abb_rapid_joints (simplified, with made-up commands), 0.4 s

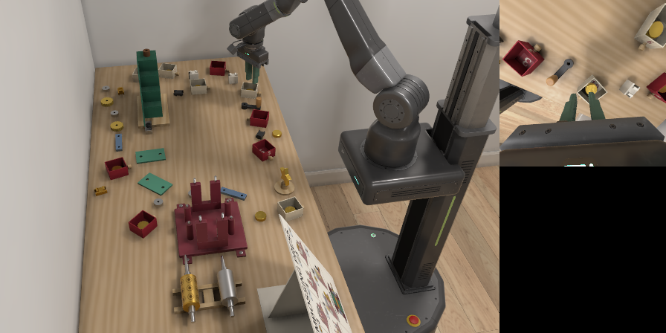R joints 48 52 77 0 51 -80, 384 -463 83, 0 -1 -100, 53 -85 1, 22. Torso joints 487. Base. Camera 703 1091 1097, -15 -73 -67, -98 18 2
MoveAbsJ [48.2,52.0,76.7,-0.4,50.9,-80.1], v10, fine, tool0;
g_MoveTo 22.0;
Set_torso [487.5];
Set_base [0.0,0.0,0.0];

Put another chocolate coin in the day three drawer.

MoveAbsJ [41.6,43.7,94.2,-0.4,42.0,-72.6], v300, fine, tool0;
g_MoveTo 46.0;
Set_base [0.1,-0.1,0.0];
